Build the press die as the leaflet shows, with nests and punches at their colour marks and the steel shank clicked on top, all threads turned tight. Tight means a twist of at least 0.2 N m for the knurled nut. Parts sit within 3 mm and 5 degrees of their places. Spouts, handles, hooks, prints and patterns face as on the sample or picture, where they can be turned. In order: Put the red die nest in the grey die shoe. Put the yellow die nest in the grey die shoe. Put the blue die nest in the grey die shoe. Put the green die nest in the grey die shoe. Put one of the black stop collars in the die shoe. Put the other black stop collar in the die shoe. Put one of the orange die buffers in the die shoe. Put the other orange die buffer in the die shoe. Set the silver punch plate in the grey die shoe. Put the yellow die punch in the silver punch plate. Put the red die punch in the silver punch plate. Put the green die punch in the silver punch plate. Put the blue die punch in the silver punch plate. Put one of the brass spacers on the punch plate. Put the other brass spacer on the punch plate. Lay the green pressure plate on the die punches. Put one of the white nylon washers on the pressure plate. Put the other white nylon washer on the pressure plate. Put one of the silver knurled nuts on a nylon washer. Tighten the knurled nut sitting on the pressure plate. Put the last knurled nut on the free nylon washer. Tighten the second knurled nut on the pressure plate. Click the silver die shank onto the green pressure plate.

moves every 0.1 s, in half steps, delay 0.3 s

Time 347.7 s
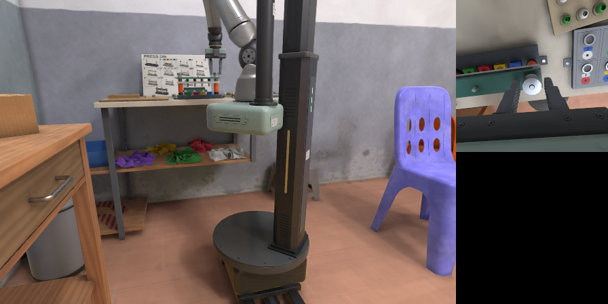C515 R484487616500600500597500525037e485395532

R500500500500392500500
R500500500500392500500
R500500500500392500500
R501500499499392499500
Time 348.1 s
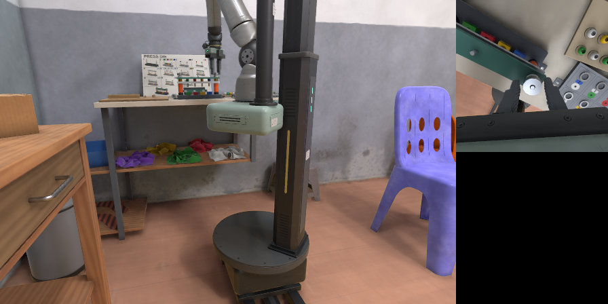C515 R484487616500600500550500587037e492393533

R500500500499392499500
R500500500500392500500
R501500501499392501500
R500500500499392501500
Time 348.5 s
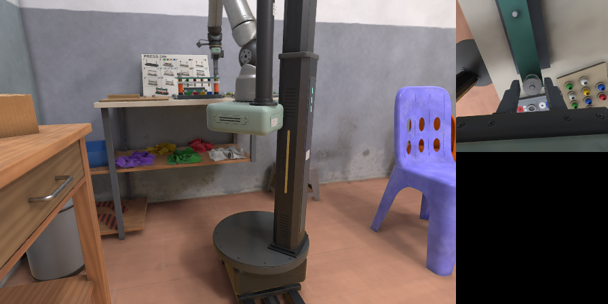C515 R484487616501600500469500595037e497391535

R500500500500392500500
R500498500500392500500
R500500500499392499500
R500500500499392499500
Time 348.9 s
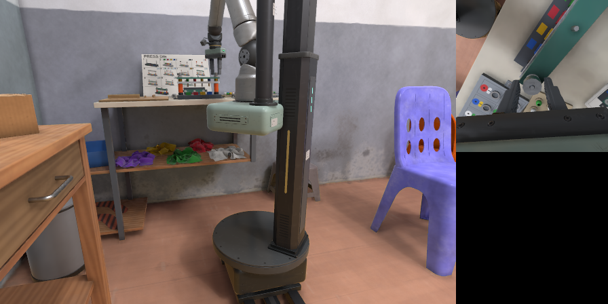C515 R484487616500600500408500540037e502390536

R500500500500392500500
R500500500500392500500
R500500500500392500500
R500500500500392500500
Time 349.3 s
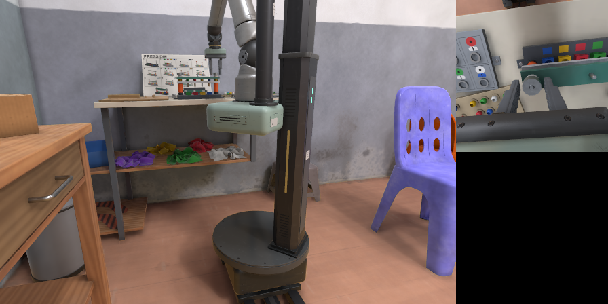C515 R484487616501600500409501459037e505390537

R500500500500392500500
R500500500500392500500
R501500501499392499500
R500500500499392499500
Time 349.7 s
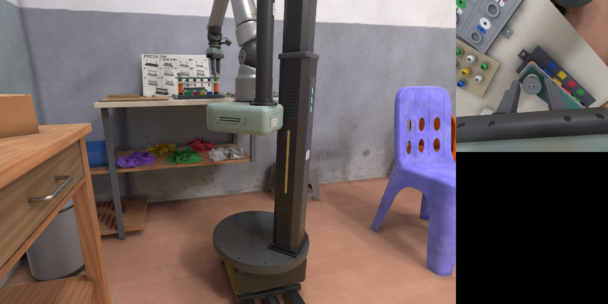C515 R484487616500600501470501405037e509390538

R500502500500392500500
R500500500500392500500
R500500500500392500500
R500500500500392500500
